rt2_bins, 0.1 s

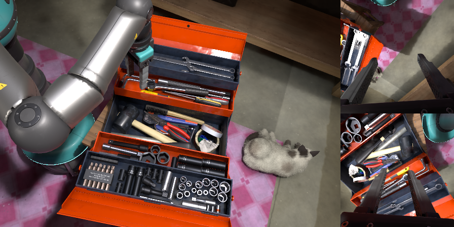R 340 -280 310, 0 0 -100, -36 93 0, 42. L 399 97 442, 0 0 -100, 0 100 0, 80. Camera 228 -680 897, 24 41 -88, 93 -35 9

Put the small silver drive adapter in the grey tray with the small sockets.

0 136 144 123 127 129 141 121 128 133 128 128 128 128 0
